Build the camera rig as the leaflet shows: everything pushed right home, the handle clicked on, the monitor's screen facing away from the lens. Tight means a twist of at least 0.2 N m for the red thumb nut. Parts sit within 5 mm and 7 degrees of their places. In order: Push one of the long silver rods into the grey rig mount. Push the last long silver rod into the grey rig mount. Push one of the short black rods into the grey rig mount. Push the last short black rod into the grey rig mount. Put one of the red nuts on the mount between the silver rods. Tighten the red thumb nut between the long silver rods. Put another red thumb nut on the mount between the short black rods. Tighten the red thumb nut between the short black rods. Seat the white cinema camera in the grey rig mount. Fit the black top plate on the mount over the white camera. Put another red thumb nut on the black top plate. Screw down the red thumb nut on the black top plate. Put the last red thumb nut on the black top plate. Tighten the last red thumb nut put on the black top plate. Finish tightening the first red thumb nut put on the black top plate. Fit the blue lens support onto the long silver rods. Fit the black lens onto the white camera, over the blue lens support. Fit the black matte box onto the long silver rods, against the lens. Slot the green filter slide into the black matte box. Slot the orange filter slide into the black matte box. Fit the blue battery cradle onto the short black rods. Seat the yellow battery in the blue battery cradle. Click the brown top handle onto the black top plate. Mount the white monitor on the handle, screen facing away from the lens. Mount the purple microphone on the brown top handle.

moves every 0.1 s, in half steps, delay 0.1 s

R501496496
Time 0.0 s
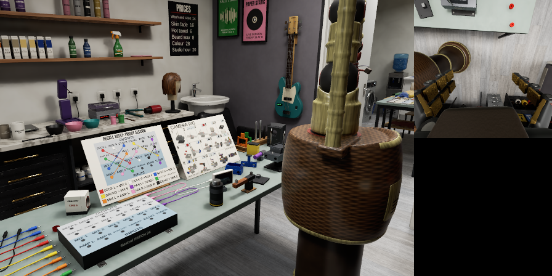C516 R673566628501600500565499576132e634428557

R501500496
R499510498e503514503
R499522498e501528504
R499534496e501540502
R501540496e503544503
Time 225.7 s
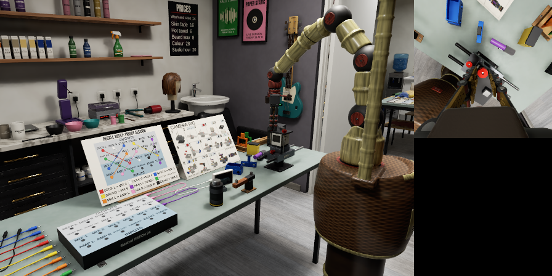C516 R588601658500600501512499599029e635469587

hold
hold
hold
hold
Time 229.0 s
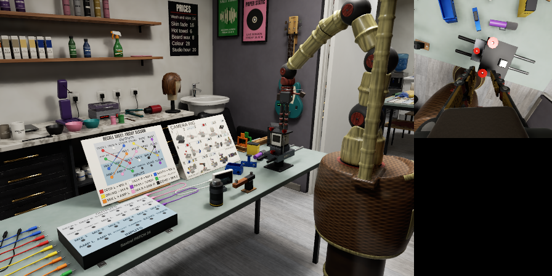C516 R601596644499600502544499590037e646463572

R502514499
hold
R503498497
hold
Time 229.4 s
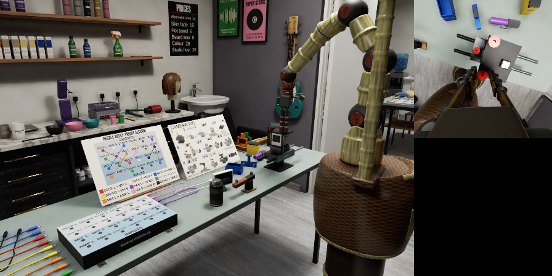C516 R601600644499600501544499590030e645464573

hold
R511498488
R521498479
R530496487
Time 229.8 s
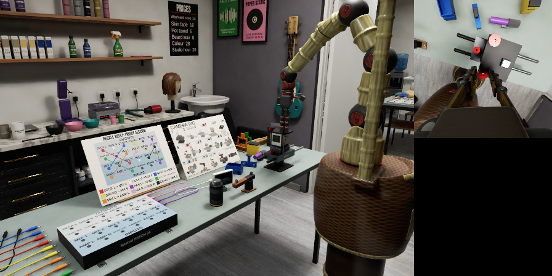C516 R602600643499600501544499590030e645464573

R524496506
R479498529
R434498538
R446498522
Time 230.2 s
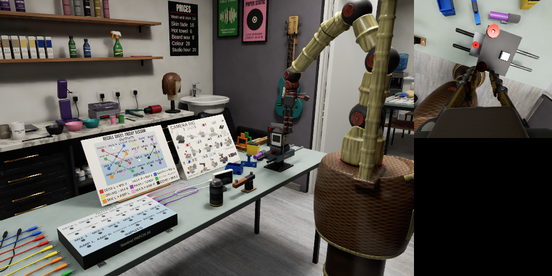C516 R604600643499600501544500590031e646464573

R488498489
R532496468
R553494466
R551496481
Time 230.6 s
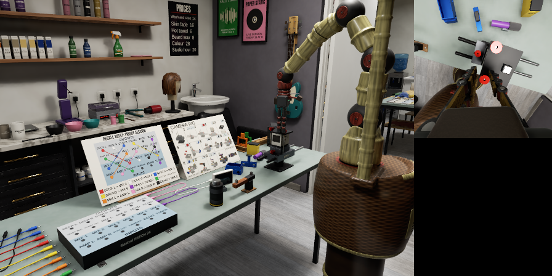C516 R601600643499600501544499590031e646464571

R530498502
R475498530
R432498540
R445498520
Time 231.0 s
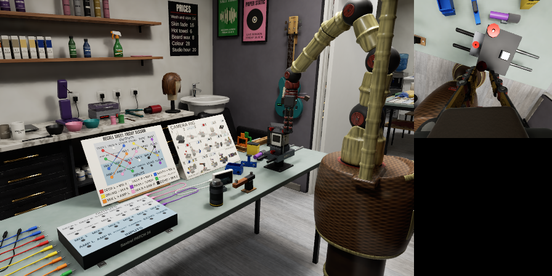C516 R604600643499600501544500590030e646464573

R488498489
R532496468
R553494466
R553496481
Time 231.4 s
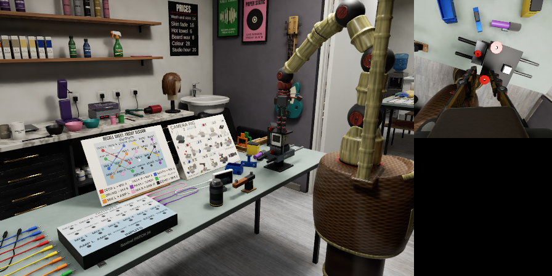C516 R600600643499600502544499590030e646464571

R530498502
R475498530
R432500540
R446498522
